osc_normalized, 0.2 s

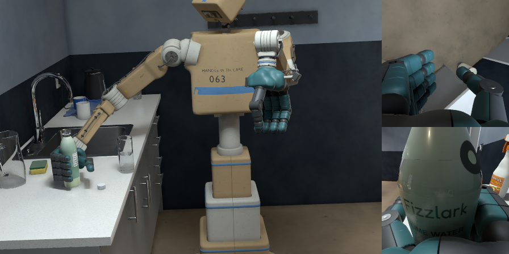R 495 -654 93, 100 9 -1, 9 -100 0, 58, tips 0 -93 176, 43 -9 164, 14 -9 164, -14 -9 164, -43 -9 164. L 761 76 320, 36 -8 -93, 78 -53 34, 49, tips 0 39 180, 43 -35 184, 14 -35 184, -14 -35 184, -43 -35 184. Camera 2326 -108 772, -96 -3 -28, -2 100 -5

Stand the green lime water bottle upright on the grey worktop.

[0.000, 0.000, 0.000, 0.000, 0.000, 0.000, 0.28, 0.000, 0.134, 0.033, 0.000, 0.057, 0.030, 0.000, 0.057, 0.030, 0.000, 0.057, 0.030, 0.000, 0.057, 0.030, 0.000, 0.000, 0.000, 0.000, 0.000, 0.000, 0.38, 0.000, 0.000, 0.000, 0.000, 0.000, 0.000, 0.000, 0.000, 0.000, 0.000, 0.000, 0.000, 0.000, 0.000, 0.000]
